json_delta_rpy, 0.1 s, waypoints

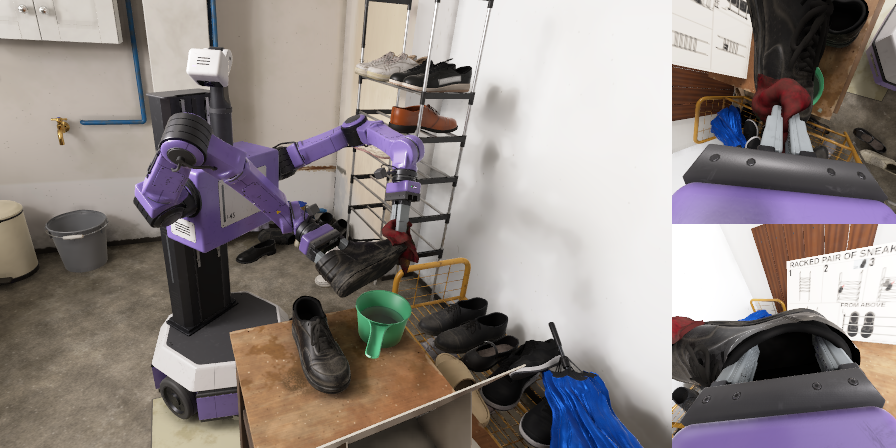R 546 -88 764, 95 -12 -28, -14 -99 -5, 75. L 592 94 808, 21 -43 -88, -79 46 -41, 11. Base. Camera 951 -834 1277, -46 77 -43, 84 54 6

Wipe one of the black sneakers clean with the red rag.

{"right": {"position": {"x": -0.1, "y": -0.8, "z": 1.4}, "rotation": {"roll": 1.6, "pitch": -1.1, "yaw": 0.0}, "grip": 1.00}, "left": {"position": {"x": -13.6, "y": -127.3, "z": 20.0}, "rotation": {"roll": -0.2, "pitch": -0.2, "yaw": 0.0}, "grip": 0.07}, "base": {"forward": 0.1, "left": 0.0, "turn_left": -0.1}}
